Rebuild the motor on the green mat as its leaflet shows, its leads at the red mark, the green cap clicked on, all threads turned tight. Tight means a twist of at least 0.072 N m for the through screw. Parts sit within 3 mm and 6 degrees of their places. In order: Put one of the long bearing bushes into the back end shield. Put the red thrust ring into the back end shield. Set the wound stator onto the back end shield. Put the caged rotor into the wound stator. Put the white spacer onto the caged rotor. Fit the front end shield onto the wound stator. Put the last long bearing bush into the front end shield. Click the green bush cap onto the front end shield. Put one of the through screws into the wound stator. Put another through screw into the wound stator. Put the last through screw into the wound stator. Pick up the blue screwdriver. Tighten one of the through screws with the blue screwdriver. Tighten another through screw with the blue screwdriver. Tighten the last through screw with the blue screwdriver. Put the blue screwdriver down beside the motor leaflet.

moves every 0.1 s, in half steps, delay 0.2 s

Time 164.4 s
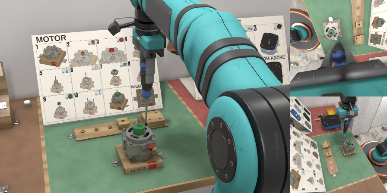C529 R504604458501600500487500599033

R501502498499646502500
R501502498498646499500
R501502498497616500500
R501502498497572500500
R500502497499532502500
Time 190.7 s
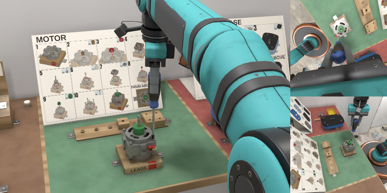C529 R508603443500600500482500598033

R502498494500358500500
R504498495499356502500
R504498495499356502500
R505498496499356502500
R505498496500358500500
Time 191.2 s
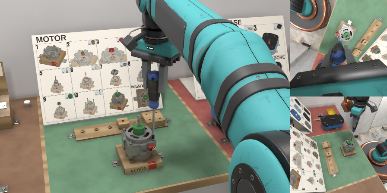C529 R509603442500600500407500536033

R505498496500358500500
R504498498500358500500
R504498498498356499500
R504498501498356499500
R504498501498356499500
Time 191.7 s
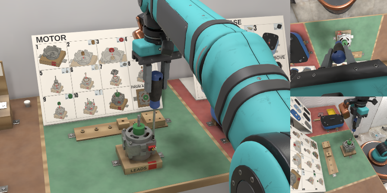C529 R509603442500600500420500440033

R503498502499358502500
R502498501499358502500
R500498503499358502500
R499498502500360500500
R500502500500394500500
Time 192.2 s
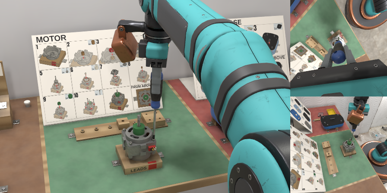C529 R510603443500600500509500400033

R500506500
R501506496498512499500
R501504496498574499500
R502504494498618499500
R502504494497638500500
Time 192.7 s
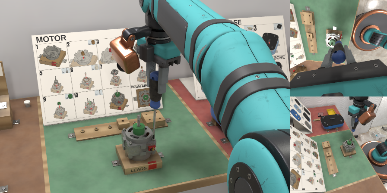C529 R510603443500600501555501416033

R500502493498644499500
R500502493498646499500
R498502493498646499500
R498502493497646500500
R498502493497646500500
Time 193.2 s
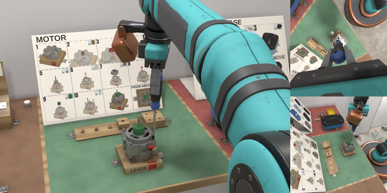C529 R510603442500600501463501407033

R496502495497646500500
R496502495497644500500
R495502496497644500500
R495502496497644500500
R497502498497646500500
